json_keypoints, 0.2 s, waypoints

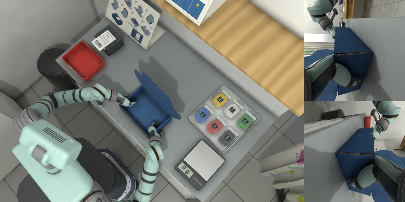R 492 -109 22, 65 -4 -76, 14 99 7, 7, tips 9 28 103, 17 48 104, 3 48 105. L 495 105 21, 65 2 -76, -11 99 -7, 5, tips 7 -28 104, 18 -45 103, 3 -46 105. Base. Camera 257 -369 1511, 20 25 -95, 73 -68 -3
{"right": {"points": [413.7, -104.2, 112.6, 489.9, -121.9, 20.6, 493.7, -95.5, 22.6], "thumb": [8.7, 28.5, 103.1], "index": [17.4, 47.9, 103.6], "middle": [3.3, 47.7, 104.9]}, "left": {"points": [416.9, 103.4, 112.2, 493.8, 117.9, 20.3, 496.5, 92.7, 22.1], "thumb": [7.4, -27.7, 103.9], "index": [17.5, -45.2, 103.3], "middle": [3.4, -46.4, 105.4]}, "base": [0.0, 0.0, 0.000]}

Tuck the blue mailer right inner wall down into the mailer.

{"right": {"points": [411.0, -107.3, 99.5, 494.0, -122.0, 13.2, 496.7, -97.5, 15.1], "thumb": [9.7, 28.5, 103.1], "index": [17.5, 48.1, 102.8], "middle": [4.3, 47.7, 104.9]}, "left": {"points": [414.7, 106.2, 99.3, 497.9, 116.0, 12.8, 499.6, 95.9, 14.5], "thumb": [6.3, -27.7, 103.9], "index": [17.5, -44.2, 103.3], "middle": [3.4, -45.4, 105.4]}}
